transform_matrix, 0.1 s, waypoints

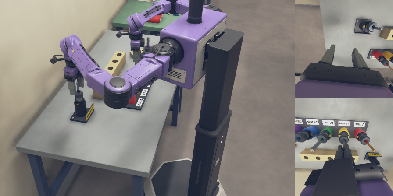R 368 -7 223, 0 0 -100, -53 85 0, 9. L 389 420 273, 0 0 -100, 20 -98 0, 55. Base. Camera -513 1283 1125, 42 -68 -60, -84 -54 1
right matrix: -0.846 -0.533 0.002 0.368 -0.533 0.846 0.003 -0.007 -0.003 0.001 -1.000 0.223; gripper: 0.009
left matrix: 0.980 0.199 0.005 0.389 0.199 -0.980 0.002 0.420 0.005 -0.001 -1.000 0.273; gripper: 0.055
base: 0.000 0.000 0.000

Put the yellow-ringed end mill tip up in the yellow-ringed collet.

right matrix: -0.853 -0.521 0.004 0.369 -0.521 0.853 0.000 -0.006 -0.003 -0.002 -1.000 0.198; gripper: 0.000
left matrix: 0.982 0.188 0.004 0.390 0.188 -0.982 0.004 0.420 0.004 -0.003 -1.000 0.273
